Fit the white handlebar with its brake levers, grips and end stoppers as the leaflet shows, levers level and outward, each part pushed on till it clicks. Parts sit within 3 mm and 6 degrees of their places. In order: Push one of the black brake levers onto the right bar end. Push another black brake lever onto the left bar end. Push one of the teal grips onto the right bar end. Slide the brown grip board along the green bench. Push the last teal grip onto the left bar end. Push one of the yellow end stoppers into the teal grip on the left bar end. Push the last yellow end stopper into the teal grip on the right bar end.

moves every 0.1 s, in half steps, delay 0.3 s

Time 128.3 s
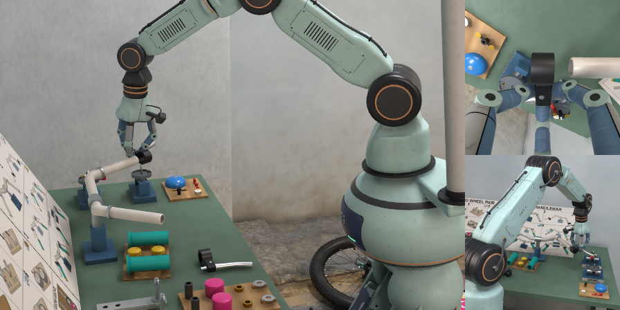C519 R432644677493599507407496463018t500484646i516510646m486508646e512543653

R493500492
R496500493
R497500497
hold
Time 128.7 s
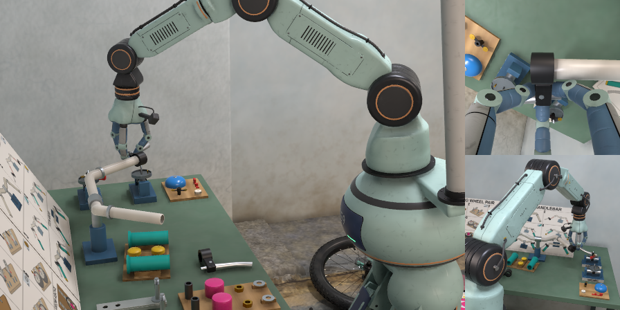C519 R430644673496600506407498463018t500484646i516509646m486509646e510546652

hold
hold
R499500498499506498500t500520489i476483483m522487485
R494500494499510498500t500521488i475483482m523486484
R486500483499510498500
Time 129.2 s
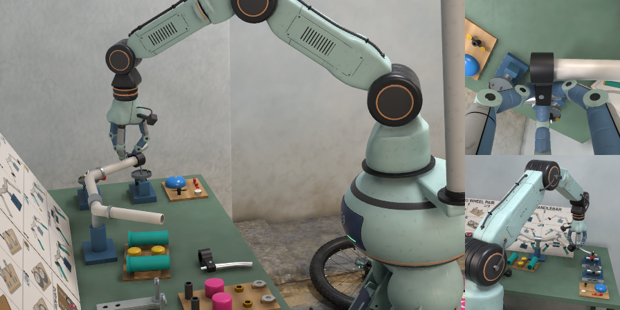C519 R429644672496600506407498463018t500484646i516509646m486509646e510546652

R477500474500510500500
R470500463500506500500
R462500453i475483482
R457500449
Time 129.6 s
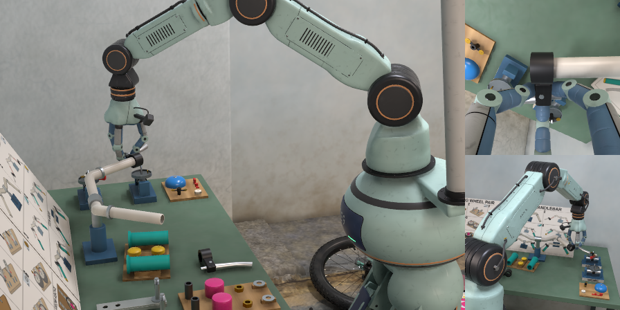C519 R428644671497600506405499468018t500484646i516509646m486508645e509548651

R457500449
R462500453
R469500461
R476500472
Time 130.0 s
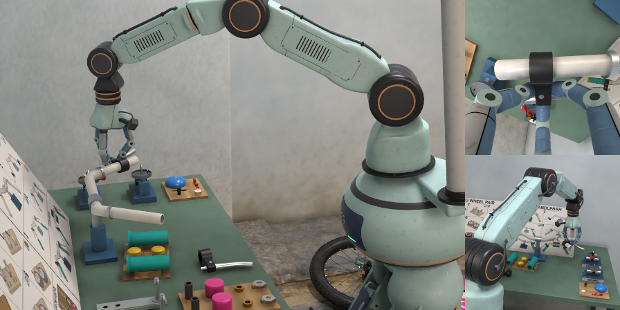C519 R418644660498600506404500470018t500484646i516509646m487508645e502557646

R485500479
R488500481
R486500481t501522488m521486485
R488500481t501523487i474487483m521488486
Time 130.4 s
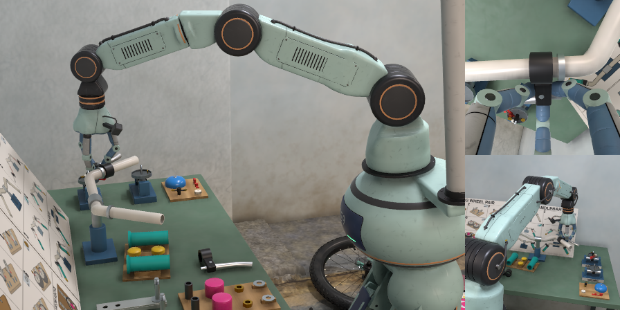C519 R413644652498600506404500470018t500484646i517508646m487509645e499564643

R491500484
R497500490498498501500i473489483m522488484
R503500497499494503500
R507500502499492503500
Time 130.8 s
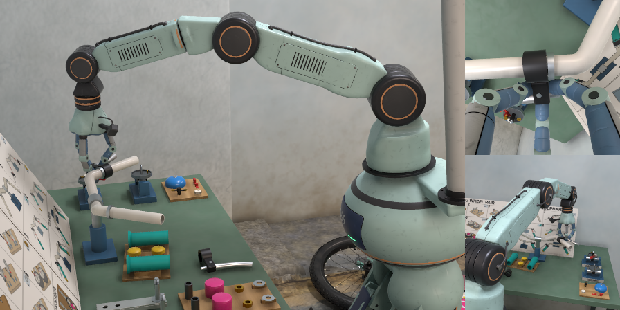C519 R411644652498600507405500470018t500481647i517505646m488506645e498567643

R510500505498492501500
R508500506t500522489i475485483m524487484
hold
hold
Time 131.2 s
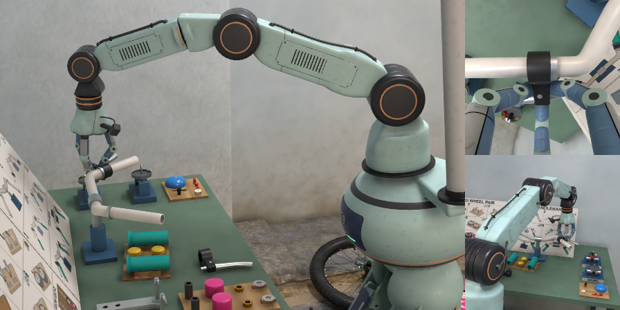C519 R412644652497600506406499465018t500483646i516508646m487507645e499563643

R503500501t500510495i487490493m513492493
Rt500499500i499500500m500499500
R500502500t500498500i501501500m498501500
R499502498t500496500i503502500m497502500
Rt500490500i508504500m492504500
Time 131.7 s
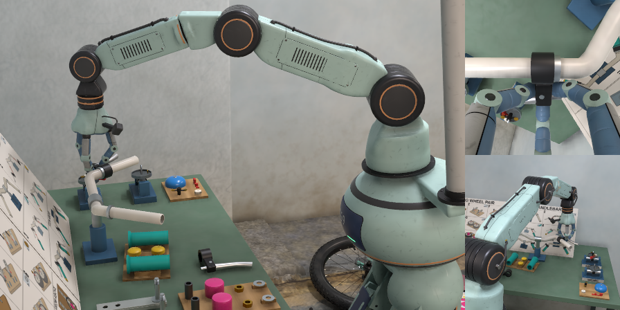C519 R412644652497600505407499464018t500484646i516510646m486508645e500563644

Rt500489500i509505500m490505501
Rt500493500i506503500m493504501
Ri502501500
R500498500m499500500
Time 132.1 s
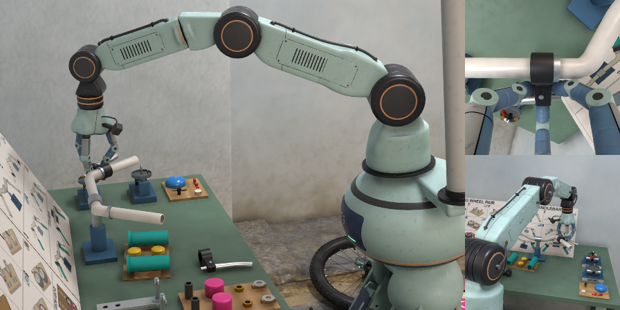C519 R412644652497600506407499464031t500476647i521512647m481511646e499563643

R500494500
R500488500
R503478497500498500500
R508470493501494502500
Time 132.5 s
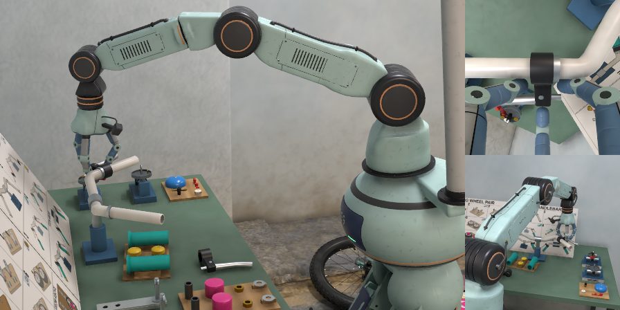C519 R412644652497600506407499464041t500472646i525515647m476514647e500563643

R518468484500482506500
R532474475499470511500t500499500i501500500m499501500
R549486464501454516500
R563502455503442522500
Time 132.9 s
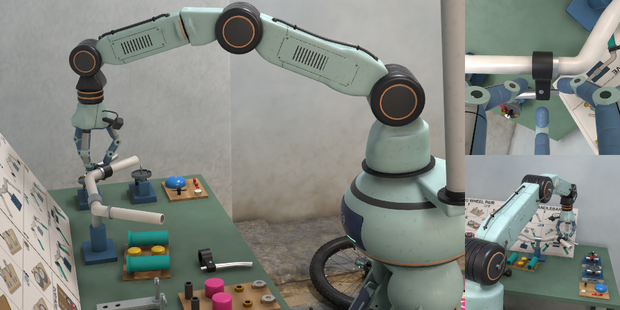C519 R413639651495600506408498461041t500472646i525515647m476514646e503556642

R572514448506432525500
R577522444510428526500
R580526441515424521500
R580528439519424515500
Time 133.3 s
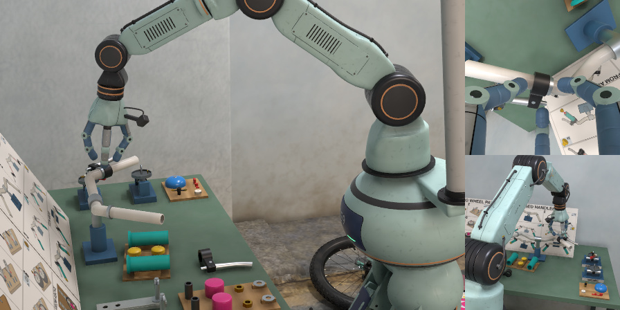C519 R422637643482598503426488434043t500471647i526514647m475514646e513540640

R578528440521426508500
R579528438521424502500
R579528438522424497500
R579528438522422497500
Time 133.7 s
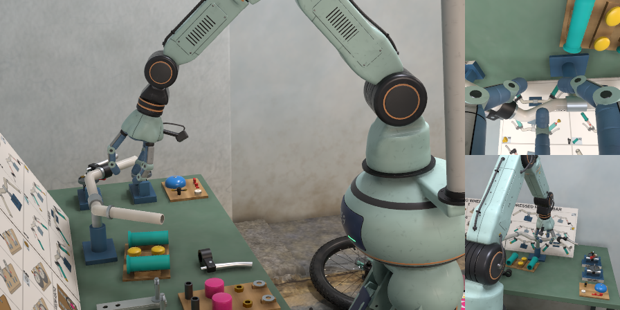C519 R441643629465594498483491402043t500471647i526515647m475515646e529525634

R575526439522424495500
R577526438523422493500
R577526438524424490500
R575528439524424488500
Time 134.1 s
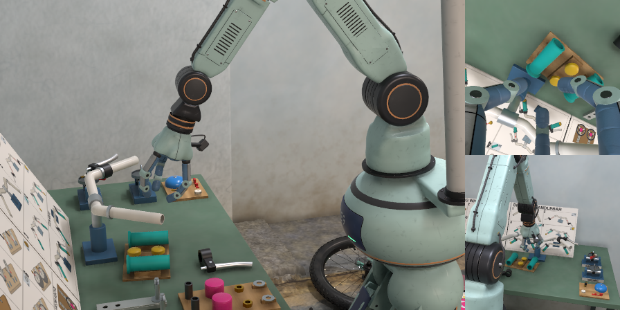C519 R458649615468594494540508409043t500471647i526515647m475515646e534522629

R570530442519428488500
R560532450515436489500
R546532460512450490500
R533530471508464491500
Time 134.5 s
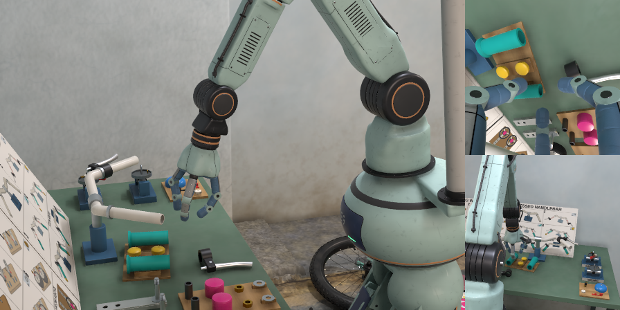C519 R475655601478597496584517449043t500471647i526515647m475515646e535522622

R517524482505480494500
R508518491501490497500
hold
hold
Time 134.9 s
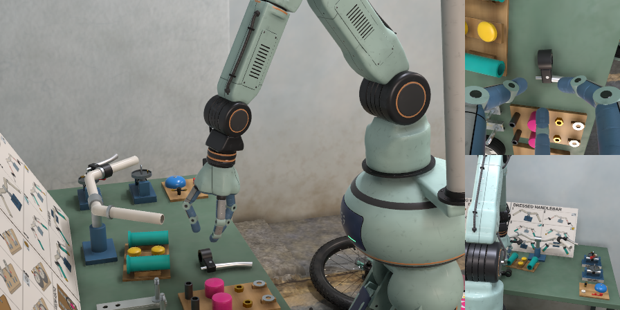C519 R484661594485599497597514480043t500471647i526515647m475515646e534524617

R500500500500500500500
hold
hold
R497512497503500495500
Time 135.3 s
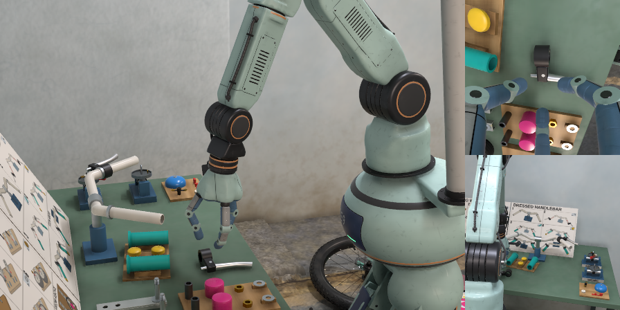C519 R485663592486599498598513485043t500471647i526515647m475515646e532525616

R492526496508500491500
R489542493510500486500
R489552491512500486500
R490552495507500489500
R496544499503500495500t500505500i496498500m504498500
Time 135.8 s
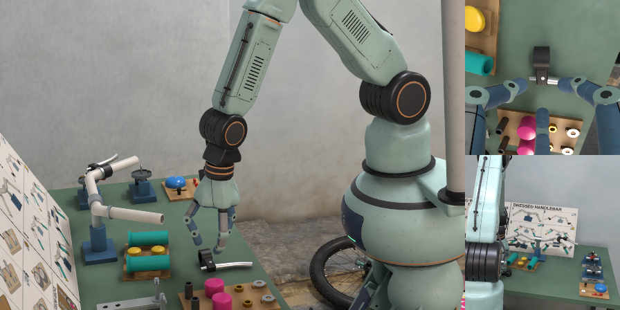C519 R484669592492600502599508485043t500471647i526515647m475515646e527531613

R499530503
R500518500t500505500i496498500m504498500
R500508500t500505500i495498500m504498500
R500502500t500505500i496498500m504498500
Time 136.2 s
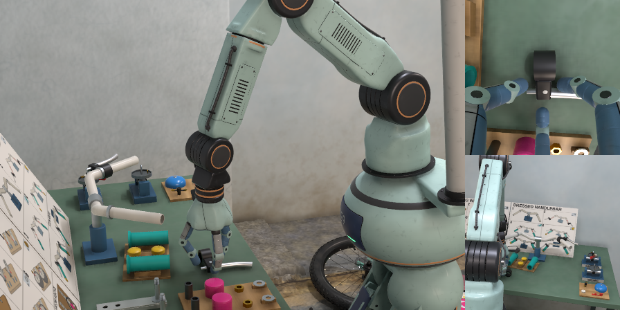C519 R483678591498600506599503486037t500474647i523513647m477513647e521539609

Rt500505500i496497500m504497500
Rt500505500i496497500m504497500
Rt500505500i496497500m504497500
Rt500501500i499500500m504498500
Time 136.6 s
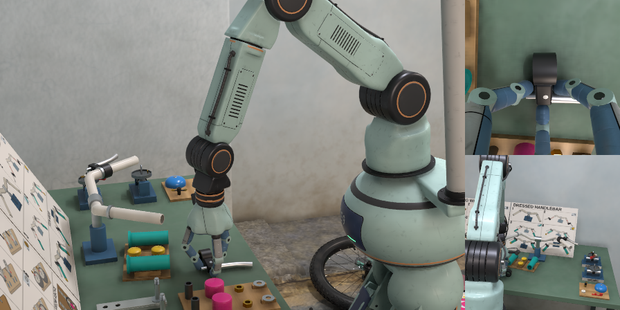C519 R483679591498600506599503485027t500480647i519511647m481511647e520540609

Rt500501499i498499499m501500499
R500496500t500508496i490494495m509495495
R500488500t500514493i483489490m516491491
R499472496500502500500t500513494m515491492
R496458493500506500500
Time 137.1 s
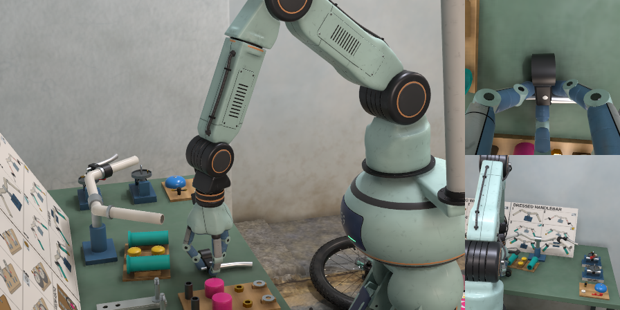C519 R483679591498600506599503485023t500482647i517510647m484509647e520539609

R491446484496512501500i485491492m513492493
R485434473494520502500
R477424459492530500500t500514493i483489490m515491491
R472426450490538501500t500515493i481488489m517490490
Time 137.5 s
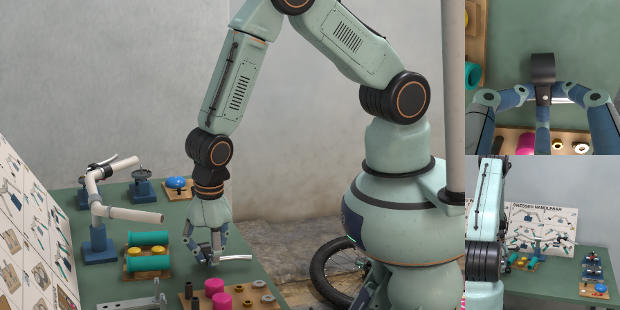C519 R482674591498600506599503483019t500483646i516509646m485508646e523536610

R464428440487546500500t500517492i479487487m519489488
R460434433485552498500
R459448437485548498500
R457462449487542498500
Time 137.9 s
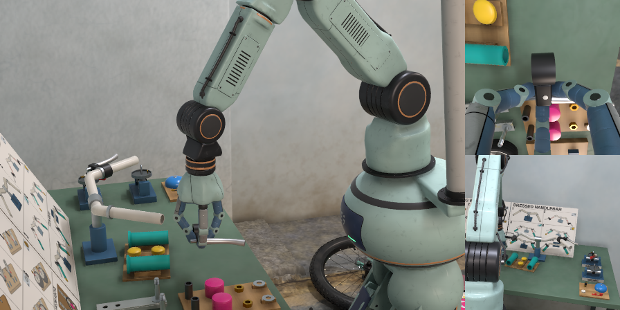C519 R478658582497600501593503463019t500483646i516509646m486508646e529530612

R461476464491532499500
R466486477493522498500
R476492491496512499500
R485498500
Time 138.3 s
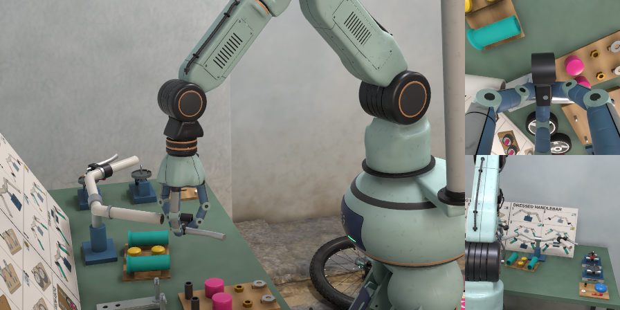C519 R468646568496600491571496430018t500484646i516510646m486509645e529530610

hold
R498500501
hold
hold
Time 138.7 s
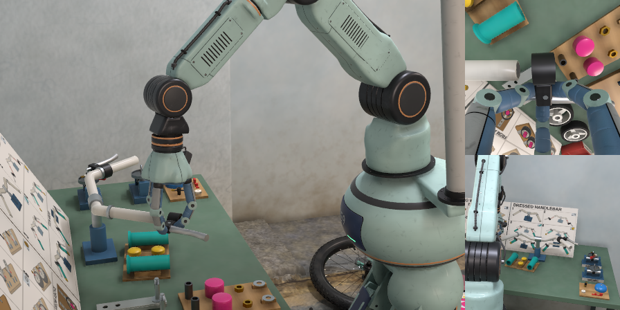C519 R463644566496599489566494425018t500484646i516510646m486509645e527532610

R496500501501502497500
R492500500503504497500
R488502502505504496500
R484502503506504494500
R485500505i479486487m518488489
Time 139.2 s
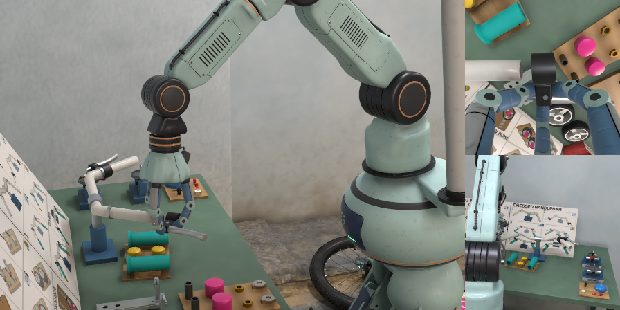C519 R462644566497599490565494424018t500484646i516510646m486509645e527532610

R485500505501502497500
R489500504
R492500502
R496500501
